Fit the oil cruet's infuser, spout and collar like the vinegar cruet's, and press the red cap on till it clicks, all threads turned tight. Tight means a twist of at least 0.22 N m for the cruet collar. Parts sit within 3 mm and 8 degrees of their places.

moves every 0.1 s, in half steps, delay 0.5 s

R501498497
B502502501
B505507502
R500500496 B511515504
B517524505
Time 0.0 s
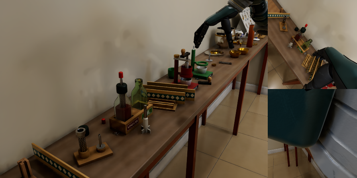C524 R571552459501600500403501525096t515488623i521606624m504606625r487607622l472604602e643541509

B523532508
B528538509
B532544511
B536548512
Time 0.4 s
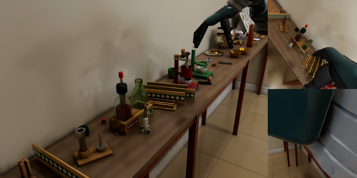C524 R570552458500600500403501525096t515488623i521606624m504606625r487607622l472604602e641541509

B539553513
B541556514
B542559514
B543559515
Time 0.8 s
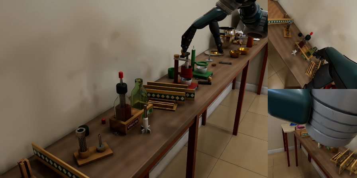C524 R555552445501600500403501522096t515488623i521606624m504606625r487607622l472604602e627541498

B543559515
B542558515
B541557514
B539553513
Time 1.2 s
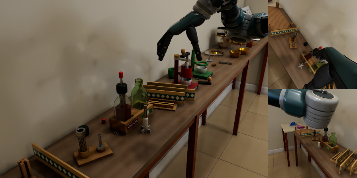C524 R532553423501600500402501519096t515488623i521606624m504606625r487607622l472604602e603541480

B536549512
B532544511
B527538509
B522531508
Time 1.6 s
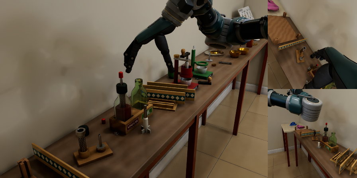C524 R508553398501600500401501515096t515488623i521606624m504606625r487607622l472604602e577541458

B517524506
B512516504
B507508502
hold
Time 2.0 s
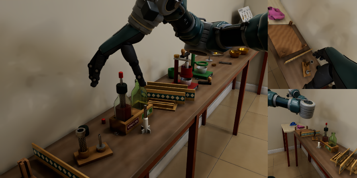C524 R489553377501600500401501511096t515488623i521606624m504606625r487607622l472604602e555541439

hold
hold
hold
hold
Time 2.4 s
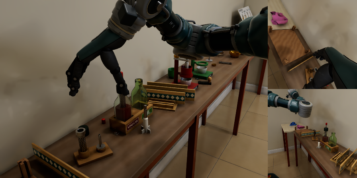C524 R480553367501600500400501510096t515488623i521606624m504606625r487607622l472604602e544541428

hold
hold
hold
hold
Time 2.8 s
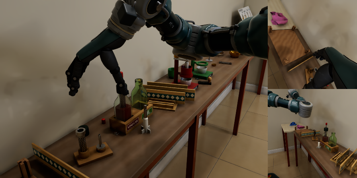C524 R481553367501600500400501510096t515488623i521606624m504606625r487607622l472604602e543541428

Ri499500500m500491500r500498500
Ri497500500m500470494r500475500l501490505
Ri495500500m501448474r501445484l504460505
Ri495500500m502450454r502442458l507438483
Rm502472458r502464448l506450456
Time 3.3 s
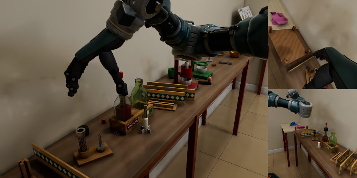C524 R480553367501600500400501510096t515488623i521606624m504606625r487607622l472604602e543541427

Rr501489463l503478457
Rr501499485l500499478
Rr501500496l500500494
Rl501500498
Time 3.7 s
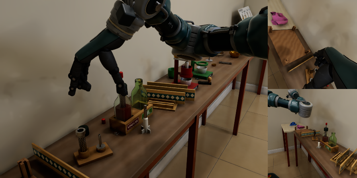C524 R480553367501600500400501510080t515488623i517605624m505561608r488562613l475575609e543541427

Rr500500499l501500498
hold
Rl500500498
hold
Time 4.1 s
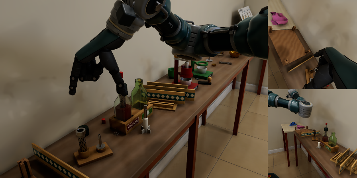C524 R480553367501600500400501510072t515488623i515605624m506544575r490540567l478539563e543541427

hold
Rl500500499
Ri500498501
R499504503t500506502i500488502
R494510511500502500500t500511501i500483501
R481526529500504500500t500511501i500487500
R469540548500506500500t500511500i500490500
R461554565500508500500t500511500i500489500
R455562573501510502500t500512500i500494500
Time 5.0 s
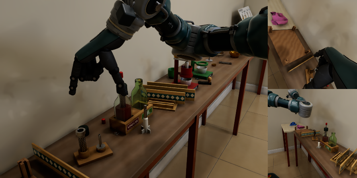C524 R480553367501600500400501510071t515488623i515604624m506544575r490540566l479539560e543541427

R452566576501510502500t500511500i500495500
R451566579501510502500t499500500m500500499
R451566579501510502500t500503500i501491500m500500498r500500499l500501499
R452570576501510502500i500498500m500499500r499500500l500501500
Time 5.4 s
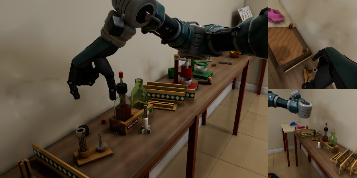C524 R475559374501600500401501513047t515502625i515585625m506544575r490540566l479539560e547542429

R457572566501508502500r500500501
R464574552501506502500t500501500i499501500m500500501r500500501
R477566535501504502500t500502500i500501500l501499500
R490548519i500501500
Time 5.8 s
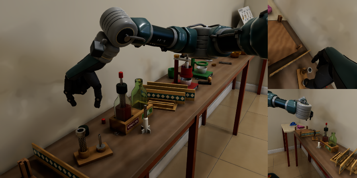C524 R465572391501600500402501519035t515511625i515578625m506544574r490540566l479539560e555543431

R496524506
R499508498
hold
hold
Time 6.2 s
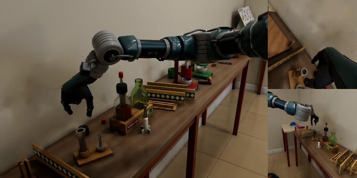C524 R457588404500600500403500524031t515514625i515576625m506543574r490540566l478540560e556546431

hold
hold
hold
R505496496
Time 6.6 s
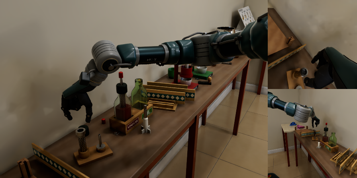C524 R455592406500600500403500525030t515516625i515577625m506544575r490540566l479539560e556548430

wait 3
R499506498
R500514500
R501526502
R501534502
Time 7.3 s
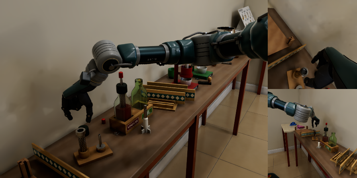C524 R456592405500600500403500525030t515516625i515577625m506544575r490540566l479539560e557548430

R500540500
R502540499
R502530499
R502518499500502500500
R501508497
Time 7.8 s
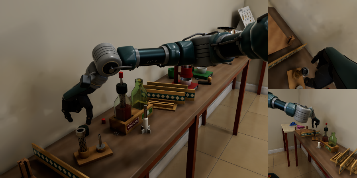C524 R456595406500600500403500525030t515516625i515577625m506544575r490540566l479539560e557549430

hold
hold
hold
Rt500505500i500495500
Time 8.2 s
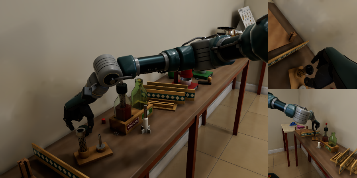C524 R455603406500600500403500525030t515516625i515577625m506544575r490540566l479539560e557551429

hold
Rt500505500i500495500
Rt500505500i500495500
Rt500505500i500495500
Rt500505500i500495500
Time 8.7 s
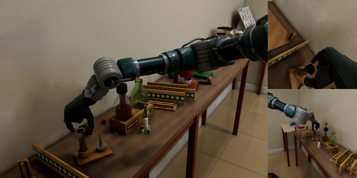C524 R455604406500600500403500525029t515516625i515577625m506544575r490540566l479539560e557552429

Rt500505500i500494500
Rt500502500i500497500
Rt500505498i501494498m500500499r500500499
Rt500511497i501490497m500500497r500500497l500500498
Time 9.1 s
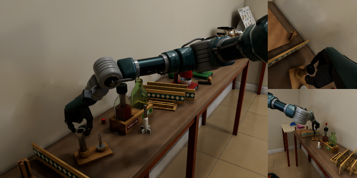C524 R455604406500600500403500525019t515522625i515570626m506544575r490540566l479539560e557552429

Rt501516496i502486496
Rt501515496m500500497r500500497l501500497
Ri502486496m500500497r500500497
Rm500500497r500500497l501501497
Rm500500497r500500497
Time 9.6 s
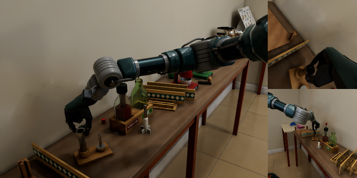C524 R455604406500600500403500525015t515525625i515567626m506544574r490540566l479539560e557552429

hold
Rm500500497r500501497l500500498
R501492497
R503480497m500500497r500501498l500500498
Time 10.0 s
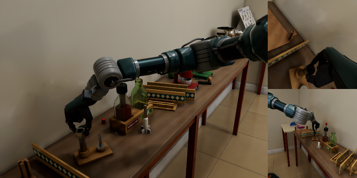C524 R455604406500600500403500525013t515527624i516566625m506544570r490540562l479539556e557552429

R504464499
R504448500m500501498r499501499l500501499
R507432506
R512414515500502500500
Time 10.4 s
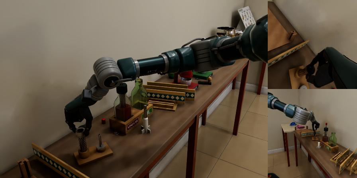C524 R455604406500600500403500525013t515527624i515566625m507544566r490540559l479540553e557552429

R523408527500506500500t502514497m500500499r500501499l500501499
R534406543500510500500
R543410556500514500500
R545414562500518500500
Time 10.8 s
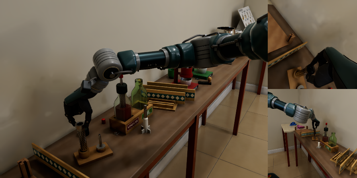C524 R456596407500600500403500526014t515527624i515566625m507544564r490541557l479540552e557550430

R546418564500520500500
R546420564500520500500
R549420565499520498500
R549418565500522500500
